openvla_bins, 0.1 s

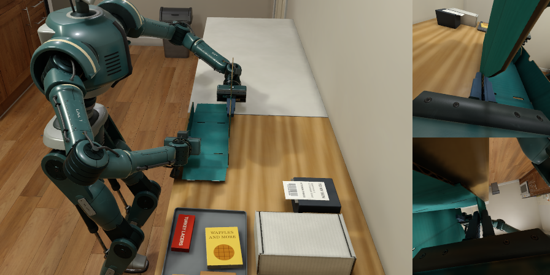R -65 8 1409, 8 -18 98, -100 -4 8, 7. L 90 -90 1551, -8 80 -59, -100 -4 7, 2. Base. Camera 1673, 0 -84 -54

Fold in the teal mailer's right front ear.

127 128 128 128 127 129 92 128 128 128 128 128 128 0 128 128 128
